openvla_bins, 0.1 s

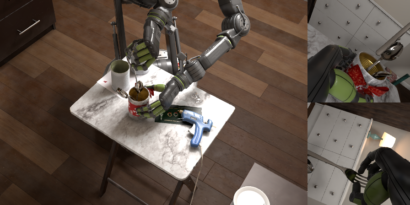R -77 -119 1119, -83 55 7, 43 72 -55, 10, tips 18 29 107, 18 63 109, 6 45 62, -10 42 56, -22 42 51. L -46 -8 1301, -97 17 19, -1 -77 64, 75, tips 15 -1 125, 21 -91 126, 4 -92 126, -13 -91 122, -27 -89 109. Camera 1064, 5 -63 -77

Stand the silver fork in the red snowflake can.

129 132 133 128 128 127 0 128 128 128 128 128 128 128 128 128 128 128 128 128 128 128 128 128 128 128 128 128 161 128 128 128 128 128 128 128 128 128 128 128 128 128 128 128
